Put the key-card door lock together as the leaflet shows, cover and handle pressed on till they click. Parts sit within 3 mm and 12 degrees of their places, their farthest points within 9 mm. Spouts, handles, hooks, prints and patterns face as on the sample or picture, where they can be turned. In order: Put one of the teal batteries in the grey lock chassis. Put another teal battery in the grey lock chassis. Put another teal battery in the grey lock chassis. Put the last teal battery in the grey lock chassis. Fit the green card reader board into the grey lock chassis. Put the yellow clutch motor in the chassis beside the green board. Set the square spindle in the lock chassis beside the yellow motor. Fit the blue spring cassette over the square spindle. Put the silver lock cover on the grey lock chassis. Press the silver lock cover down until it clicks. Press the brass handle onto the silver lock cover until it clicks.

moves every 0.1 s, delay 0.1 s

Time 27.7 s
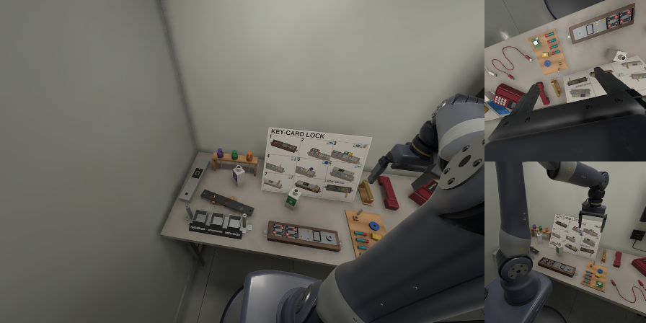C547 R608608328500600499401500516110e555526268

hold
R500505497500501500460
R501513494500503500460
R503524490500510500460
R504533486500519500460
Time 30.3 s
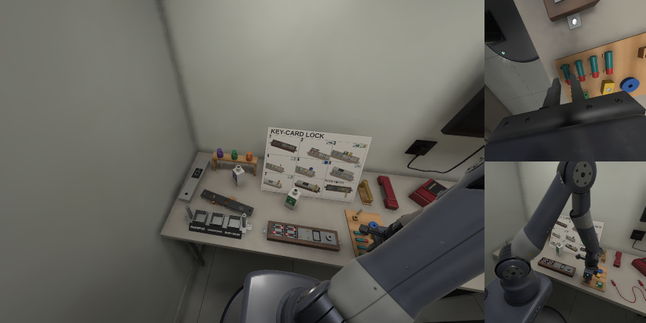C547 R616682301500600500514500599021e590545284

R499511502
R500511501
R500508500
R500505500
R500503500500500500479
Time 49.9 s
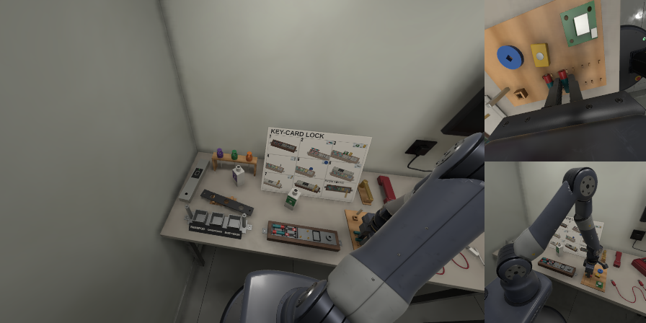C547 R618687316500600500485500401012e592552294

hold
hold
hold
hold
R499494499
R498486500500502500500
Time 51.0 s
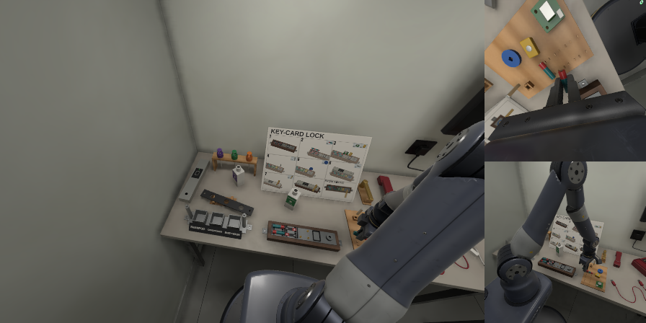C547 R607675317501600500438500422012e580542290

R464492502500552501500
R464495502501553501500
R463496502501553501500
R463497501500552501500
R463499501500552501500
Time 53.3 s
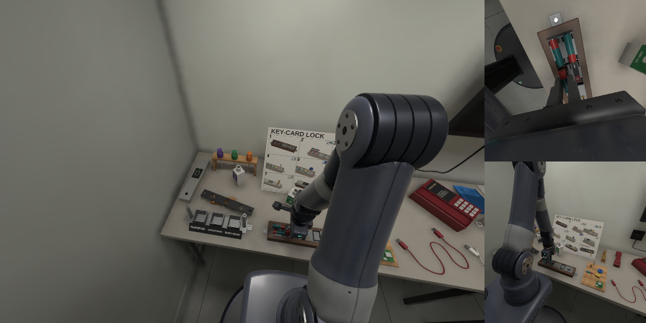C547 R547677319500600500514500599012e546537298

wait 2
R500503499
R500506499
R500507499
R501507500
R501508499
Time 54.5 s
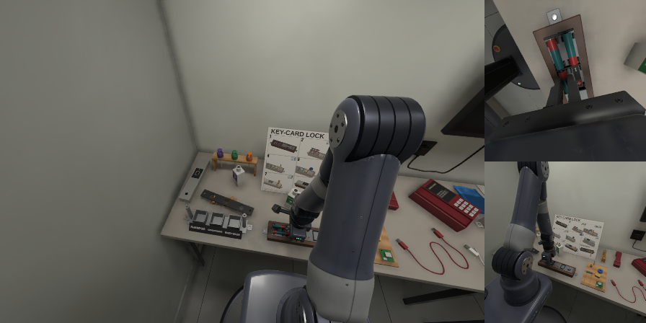C547 R548682320500600500514500599012e546540304

hold
R500504499
R500501499500500500510
R500500499500500500504
hold
hold
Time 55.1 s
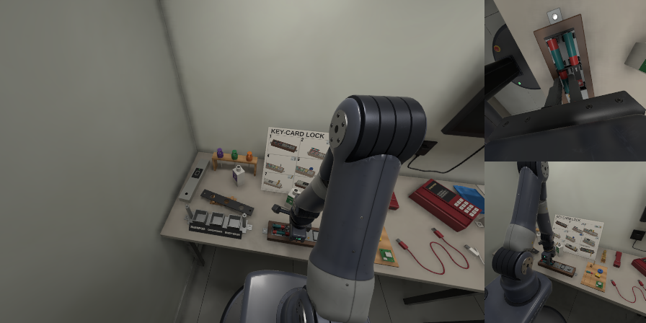C547 R547682319500600500514500599016e546540304

R501499500
R501494500
R502487500
R509483499
R520481500500500500505
R535485502
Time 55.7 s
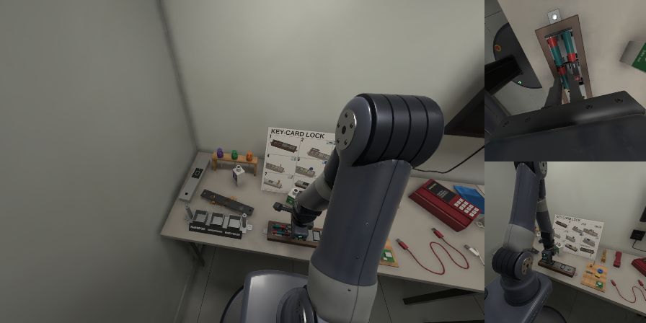C547 R552675319500600500514500599019e548536296

R547491503
R553496502
R554498502
R553499502500500499500
R554500503
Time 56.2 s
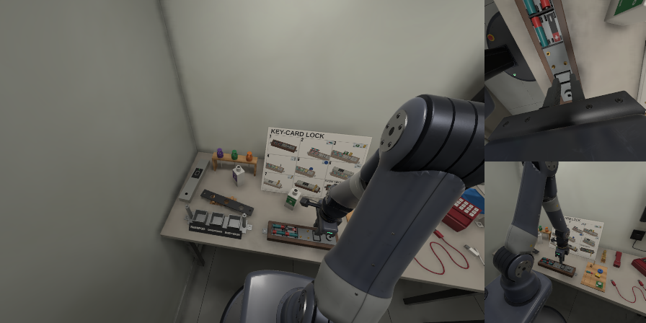C547 R579672321499600500515500599021e563536292

R553501503
R553502502
R552504502
R552507503
R547511502
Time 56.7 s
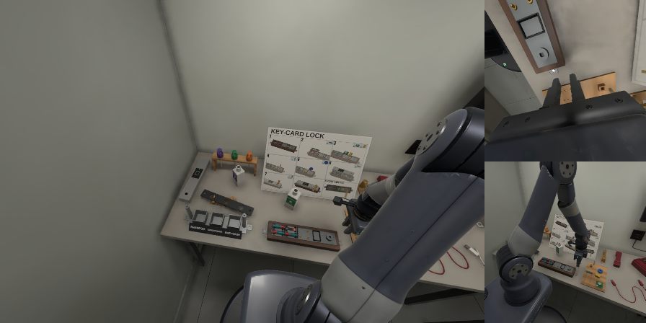C547 R604673322500600500514500599021e579542292

R539514501
R525515501
R511512501
R504507500
hold
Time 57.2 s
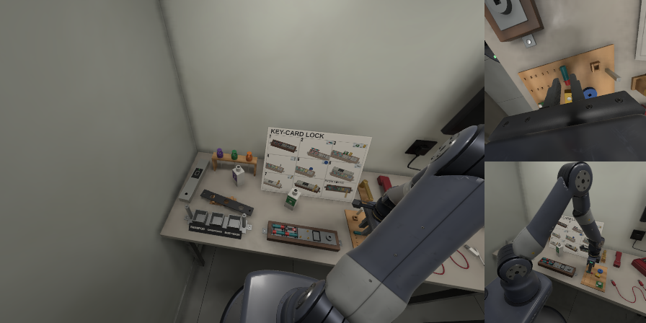C547 R619680323500600500515500599021e588549295

hold
hold
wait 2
R498499500
hold
hold
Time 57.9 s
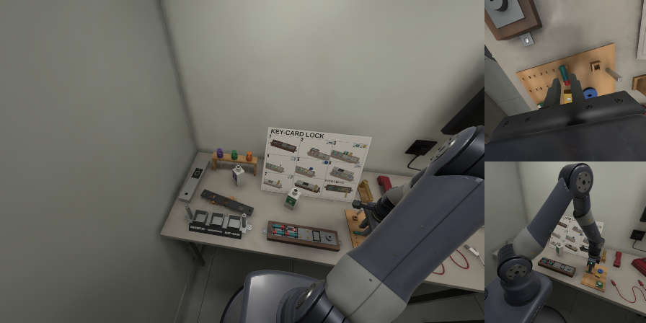C547 R619680323500600500514500599021e588549295

R500500499
hold
R500501499
R501505499
R501510499
R501513499
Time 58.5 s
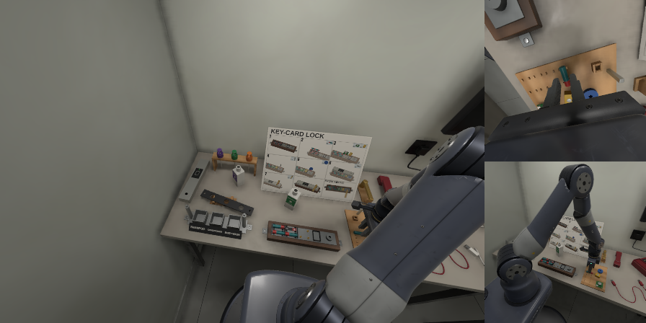C547 R619683323500600500515500599021e589551296

R500513499
R500509499
R499504500500500500479
R500502500
hold
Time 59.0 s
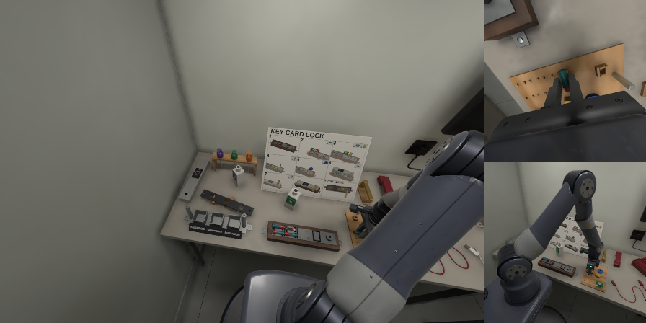C547 R619687323500600500515500599012e591554297

R500501499
hold
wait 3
R499495499
R498487499
R491477500
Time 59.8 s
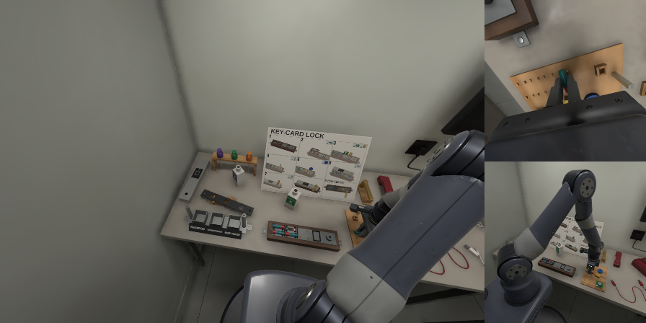C547 R619685323500600500515500599012e590552296

R481471501
R466473501
R456481501
R450488501
R449493501
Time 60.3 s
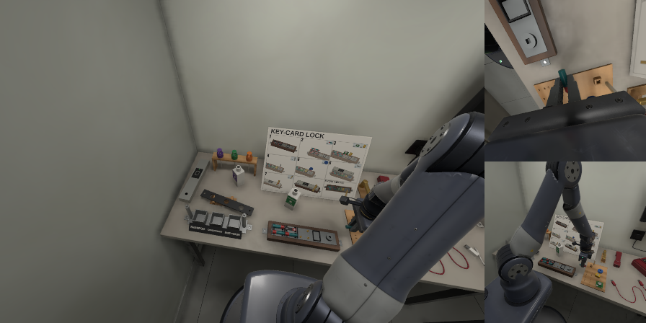C547 R600673324501600500515500599012e575541293

R449496501
R447498501
R448499502
R449500502
R449502501
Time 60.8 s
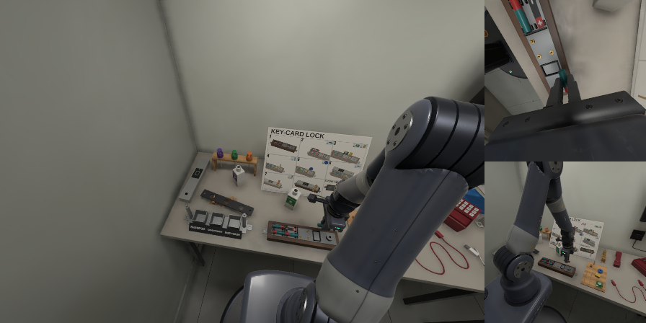C547 R569672325501600500515500599012e559536294

R449503501
R453505502
R459507501
R472508501
R485508500
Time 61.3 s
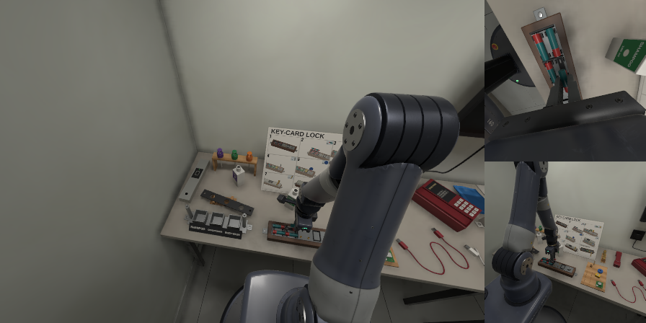C547 R549676325501600500514500599012e547537298

R494505500
hold
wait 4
R501500500
hold
hold
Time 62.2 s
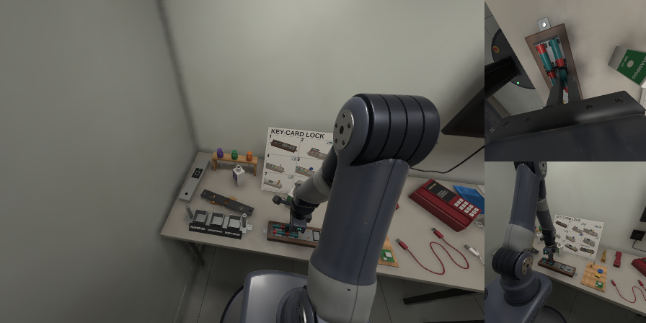C547 R548677325500600500515500599012e546538300

hold
R501502499
R501505499
R501507500
R500507500
R500508499
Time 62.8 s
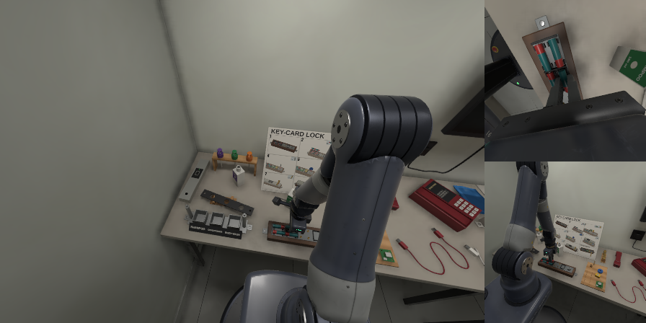C547 R548679325500600500515500599012e546540303

R500508499
R501509499
R501509499
hold
hold
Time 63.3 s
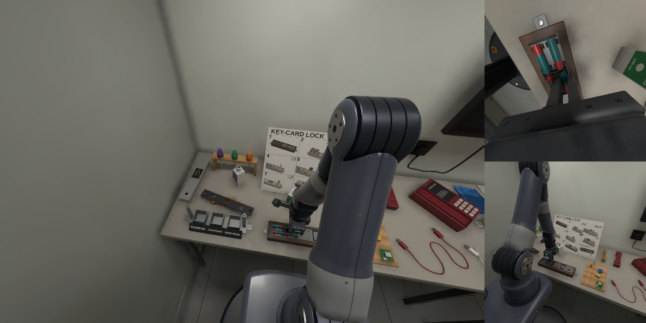C547 R548682325500600500514500599012e547541306

R500504499
R500501499500500500510
R500500499500500500504
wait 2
R500499499
R500493499
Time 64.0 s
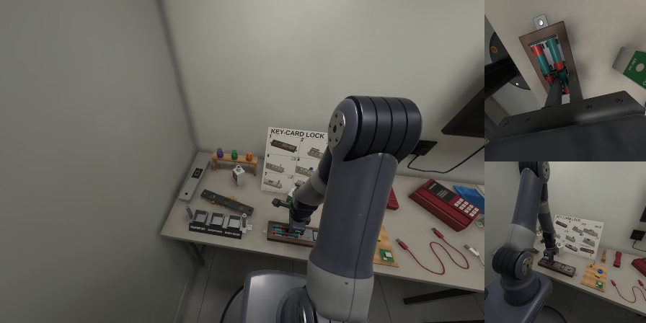C547 R548681325500600500514500599015e546541305

R502486499
R512482496500497500500
R524482493500493500516
R538486490500484500500
R548492488500475500500
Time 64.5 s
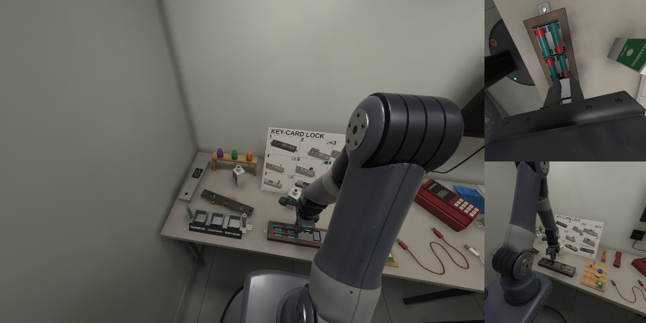C547 R561673322500600500497500600032e552536295

R553496486500470500500
R555497485500468499500
R555498485500467499500
R554500486500468499500
R555500486500467499500
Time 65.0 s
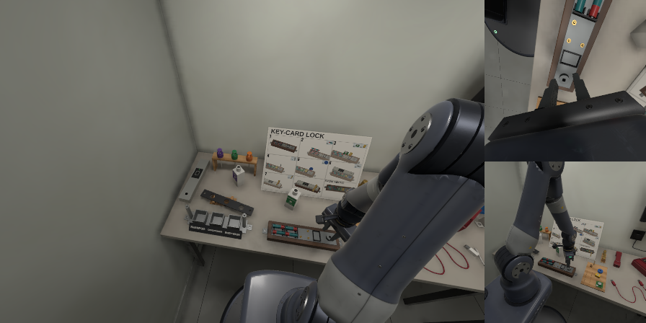C547 R587672315499600500447499585032e568536289

R555500486500468499500
R555501485500468499500
R555502485500467499500
R555503486499467498500
R553505486499469498500
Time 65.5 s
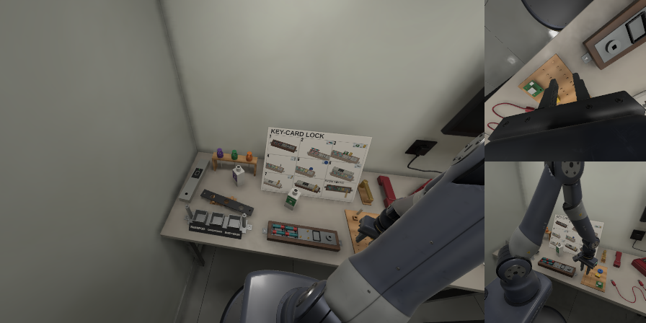C547 R616673308500600500408499539032e583540283

R549508487500476499500
R544511488500484500500
R530512492
R516511496500498499500
R506506499
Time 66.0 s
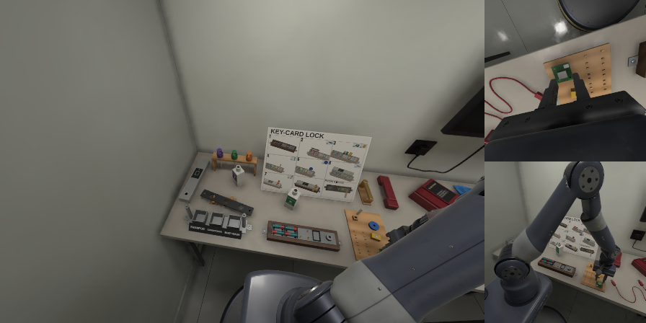C547 R635678303499600500401499514032e596548281

hold
R499500500
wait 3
R499499500
hold
hold
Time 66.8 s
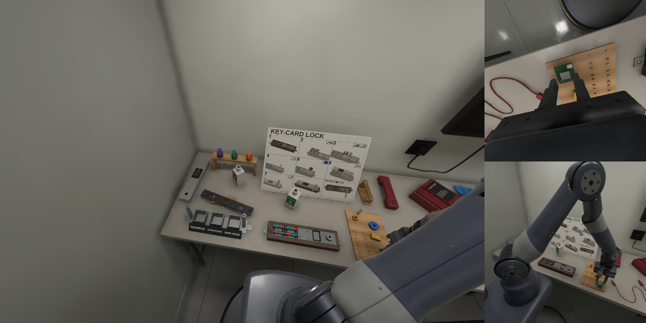C547 R635678303500600500401500514032e596548281

R499500500
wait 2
R499506499
R499512498
R500514499
R500512500500500500468
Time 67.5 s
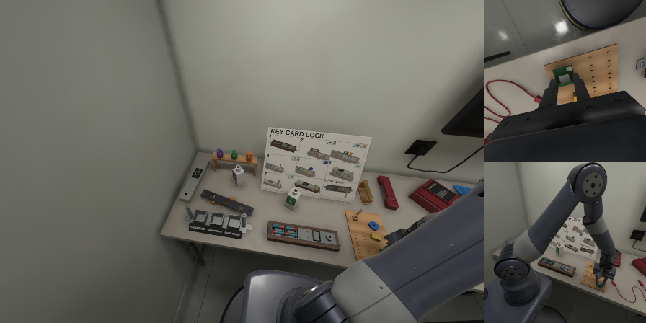C547 R635683302500600500401500514032e599551283

R499508500
hold
R500501500
hold
R500500499
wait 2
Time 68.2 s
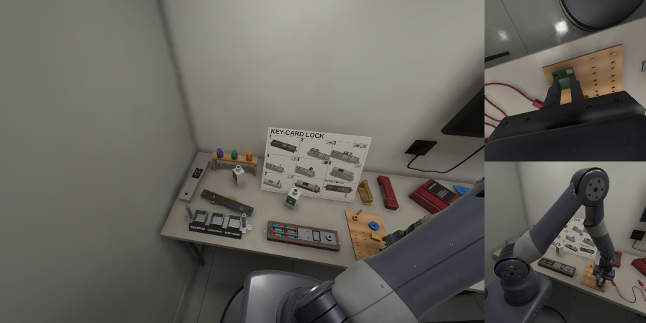C547 R635685302500600500401500514019e600552283

hold
R499494500
R497486501500501500500
R488477503500507500500
R475474506500514500500
R462478509500523500500
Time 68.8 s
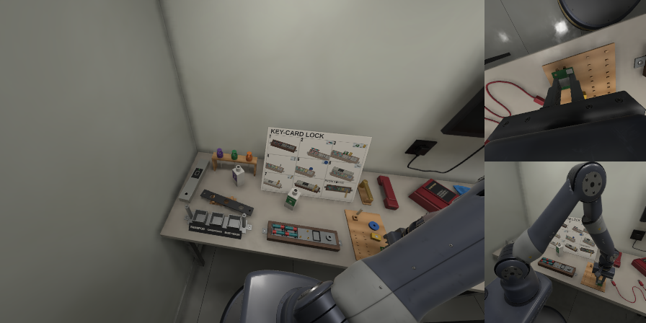C547 R631678303500600500402500522019e592546282

R453486511500531500500
R449491512500535500500
R447494513500537501500
R448497513501536501500
R447499513501536501500
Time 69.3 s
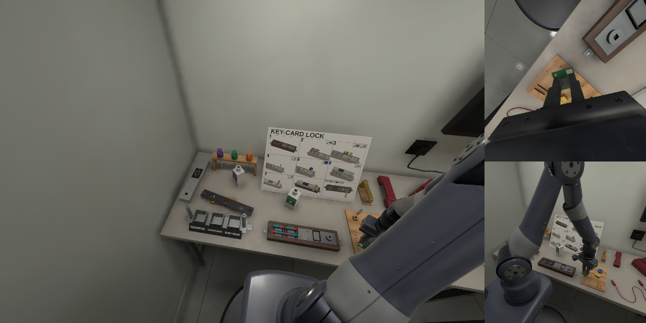C547 R603672310501600500437501578019e576537285

R449500512500535501500
R448500512500536501500
R448502513501536501500
R449503513501534501500
R452505512500527501500
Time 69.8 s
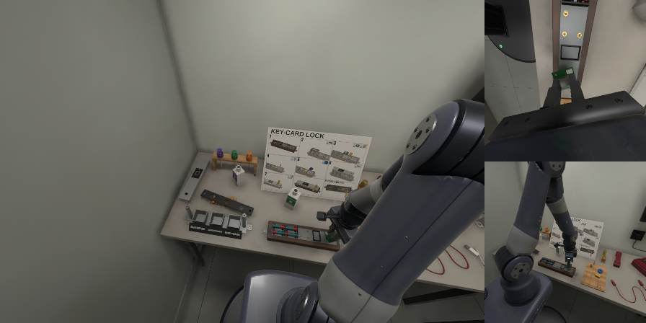C547 R577672316501600500491500600019e561535291

R457506510500518501500
R470508507501509501500
R483509504
R494506502
hold
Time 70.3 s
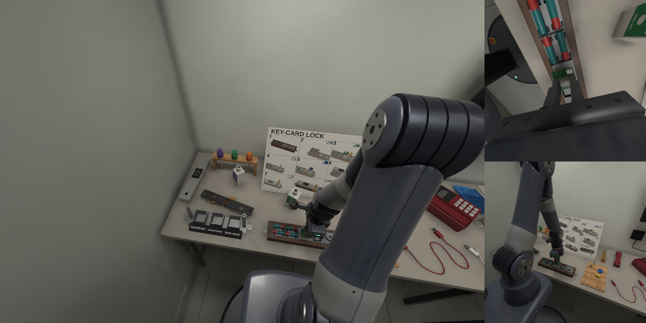C547 R561676320500600500514500599019e554537297

R500500500500500500500
hold
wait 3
R501499500
hold
R501500499
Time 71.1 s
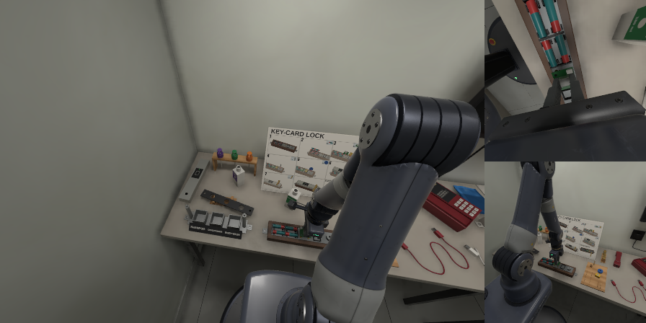C547 R561676320500600500514500599019e554537297

hold
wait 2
R500502499
R500505499
R500506500
R500506500
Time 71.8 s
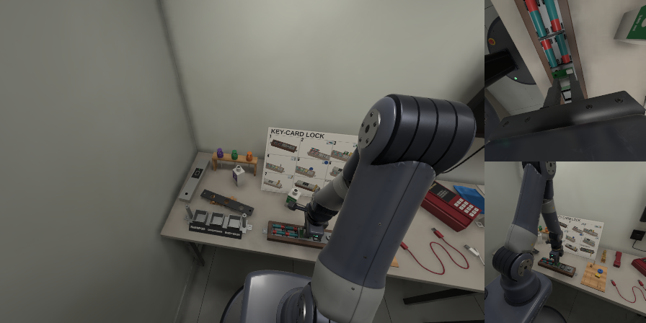C547 R561678320500600500514500599019e555538299

R500506499
R500505499
hold
hold
R500500499
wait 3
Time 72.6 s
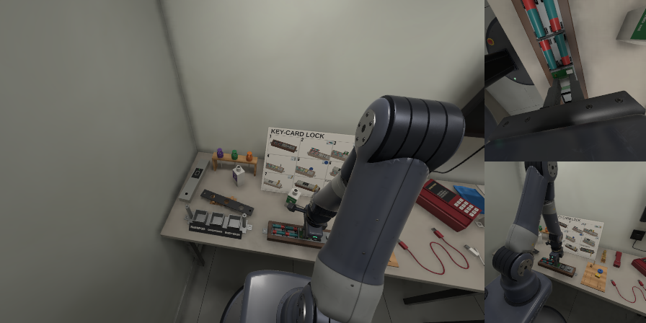C547 R561680320500600500514500599019e555540301

R500500499500500500510
R500500499500500500507
hold
hold
R501497500
R500492500
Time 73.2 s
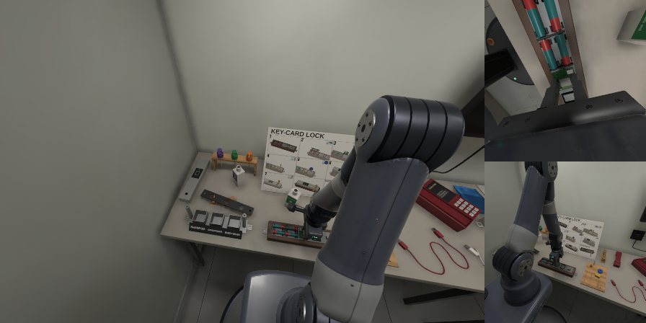C547 R561680320500600500514500599026e555539301

R504487500500499500500
R514483500500497500500
R527483500500491500520
R540488499500480500500
R548493499500472500500
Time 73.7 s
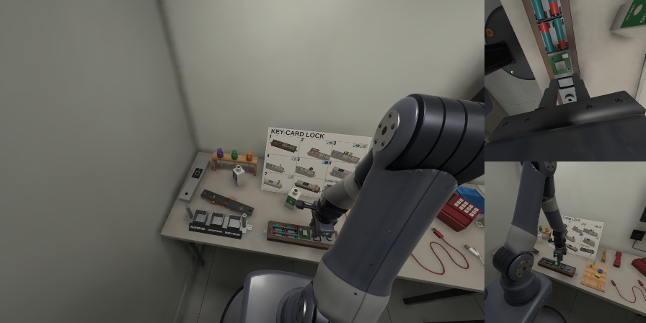C547 R571672320500600500499500600040e559535292

R553497498500469500500
R553498498500468499500
R553499499500468499500
R553500499500467499500
R553501499500467499500
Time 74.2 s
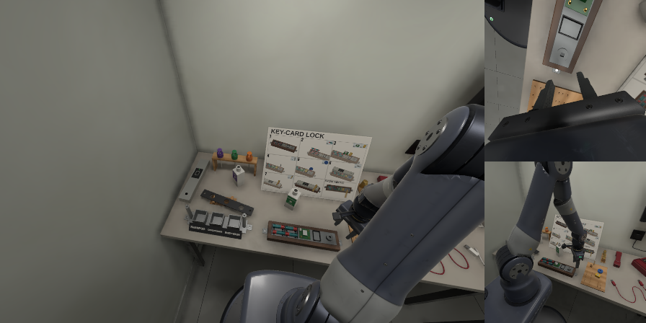C547 R602671320499600500438499579046e574539289

R553503499500468499500
R553504499500468499500
R550507499499471499500
R545511499499479499500
R536514499500487499500
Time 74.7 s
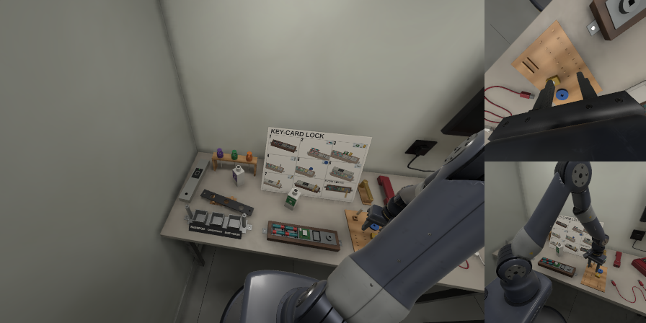C547 R627674319499600499409500542046e589547290

R520513499
R508510499
R502505500500500499500
hold
hold
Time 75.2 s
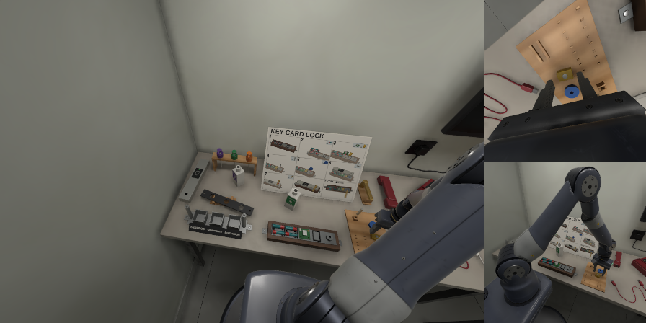C547 R633679319500600500407500537046e594552291

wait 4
R499499499
hold
hold
R500506499
R500512499
R500515499
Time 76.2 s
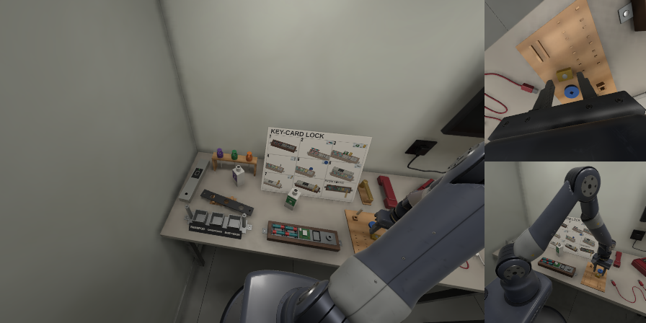C547 R633681319500600500407500537046e595553292

R500514499500500500460
R500508499500500500460
R499503500500500500460
R499501500500500500465
hold
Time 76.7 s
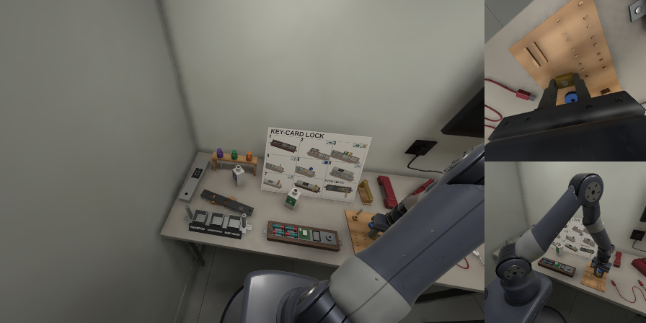C547 R633685319500600500407500537033e597555293

hold
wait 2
R500494500
R498486500501501500500
R490476499501508500500
R479470499500516500500
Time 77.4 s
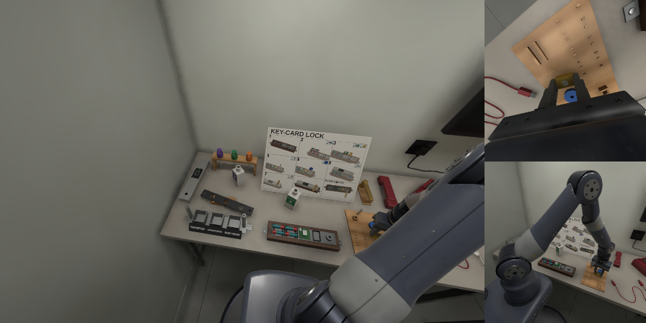C547 R631680319500600500409500542032e593551291

R466474500500524500500
R456482500500531500500
R450489499500535501500
R449494499500535501500
R449497500500536501500
